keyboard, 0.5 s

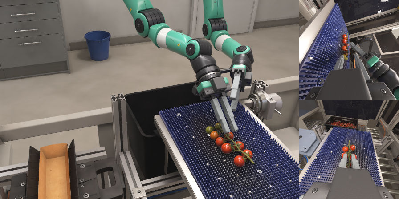R 215 507 630, 29 57 -77, -93 0 -36, 13. L 253 507 752, -33 17 -93, -19 -98 -11, 33. Base. Camera 566, 0 55 83, 100 -1 0

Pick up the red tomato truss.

R> a5 f14 w2 q2
